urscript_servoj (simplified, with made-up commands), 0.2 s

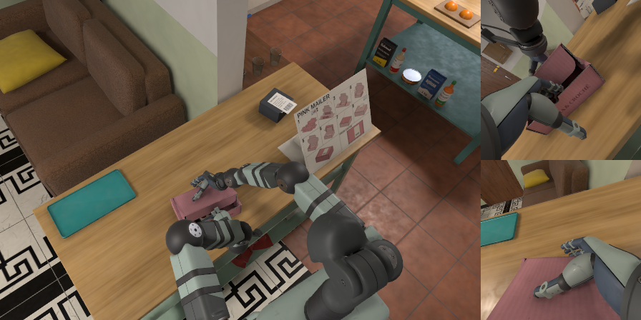R joints 99 -7 6 63 -16 2 61, 649 4 913, 4 80 -60, 83 -36 -43, 81, tips 17 -10 103, 18 90 104, 3 90 105, -11 89 102. L joints 98 -6 48 101 53 49 14, 485 -32 895, 21 -9 -97, -97 7 -21, 81, tips 13 10 103, 17 -86 105, 3 -90 105, -11 -90 102. Torso joints 816. Base. Camera 34 254 2120, 45 -33 -83, -53 -84 5
right: servoj([1.7353, -0.1207, 0.1111, 1.1052, -0.2856, 0.0268, 1.0644])
right: rq_move(0)
right: set_thumb([0.017, -0.010, 0.103])
right: set_index([0.018, 0.090, 0.104])
right: set_middle([0.003, 0.090, 0.105])
right: set_ring([-0.011, 0.089, 0.102])
left: servoj([1.7089, -0.1064, 0.8416, 1.7651, 0.9268, 0.8577, 0.2443])
left: rq_move(0)
left: set_thumb([0.013, 0.010, 0.103])
left: set_index([0.017, -0.086, 0.105])
left: set_middle([0.003, -0.090, 0.105])
left: set_ring([-0.011, -0.090, 0.102])
set_torso([0.816])
set_base([0.000, 0.000, 0.0000])

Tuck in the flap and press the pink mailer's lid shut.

right: servoj([1.7302, -0.1439, 0.0832, 1.1457, -0.2955, 0.1329, 0.9894])
right: set_thumb([0.007, -0.009, 0.103])
right: set_ring([-0.010, 0.089, 0.102])
left: servoj([1.6603, -0.1398, 0.8242, 1.7604, 1.0018, 0.9867, 0.3250])
left: set_thumb([0.013, 0.010, 0.104])
left: set_index([0.018, -0.090, 0.104])
left: set_middle([0.003, -0.094, 0.104])
left: set_ring([-0.011, -0.091, 0.102])
